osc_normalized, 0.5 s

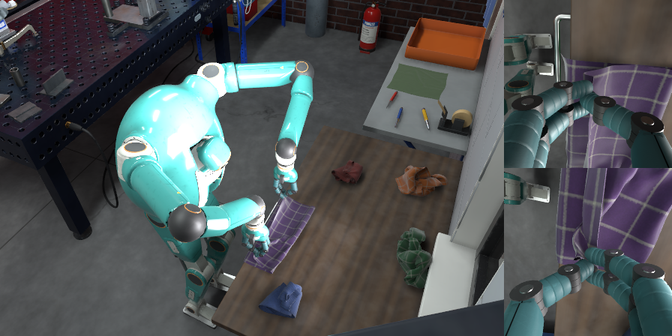R 367 -154 834, 1 0 -100, 98 18 1, 0, tips 0 -3 142, 12 5 146, -12 4 145. L 359 125 836, 0 -1 -100, 100 0 0, 0, tips 0 1 142, 12 -4 144, -12 -4 146. Base. Camera 769 -917 2078, -33 63 -70, 90 43 -4

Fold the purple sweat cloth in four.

[-0.037, 0.009, -0.075, 0.000, 0.000, 0.000, 1.00, 0.000, 0.000, 0.000, 0.000, 0.000, 0.000, 0.000, 0.000, 0.000, -0.088, 0.011, -0.080, 0.010, -0.004, 0.000, 1.00, 0.000, 0.000, 0.000, 0.000, 0.000, 0.000, 0.000, 0.000, 0.000, 0.000, 0.000, 0.000]
